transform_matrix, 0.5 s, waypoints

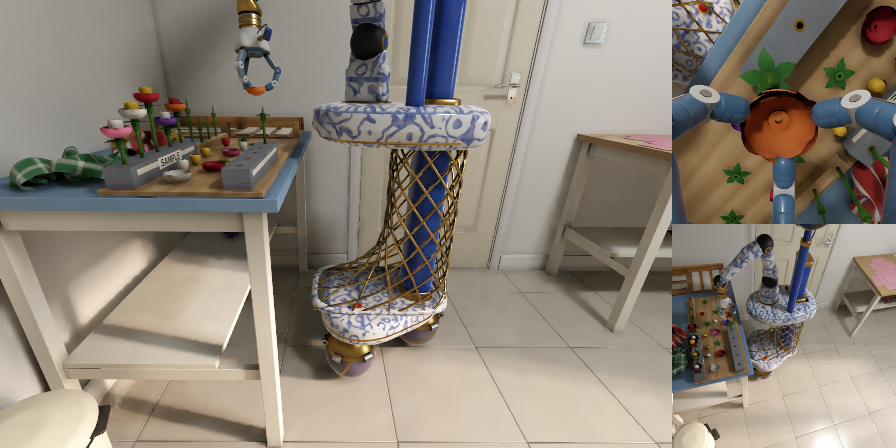R 382 145 1001, -3 20 -98, 99 16 0, 47, tips 0 -35 135, 26 15 133, -26 15 133. Base. Camera 167 1120 1015, -1 -92 -39, -100 1 1
matrix: -0.161 0.986 -0.032 0.382 0.966 0.165 0.198 0.145 0.201 0.001 -0.980 1.001; gripper: 0.047; thumb: 0.000 -0.035 0.135; index: 0.026 0.015 0.133; middle: -0.026 0.015 0.133
base: 0.000 0.000 0.000

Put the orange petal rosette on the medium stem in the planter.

matrix: -0.161 0.986 -0.030 0.372 0.966 0.164 0.198 0.153 0.200 0.003 -0.980 0.989; gripper: 0.032; thumb: 0.000 -0.029 0.133; index: 0.021 0.011 0.131; middle: -0.021 0.011 0.131
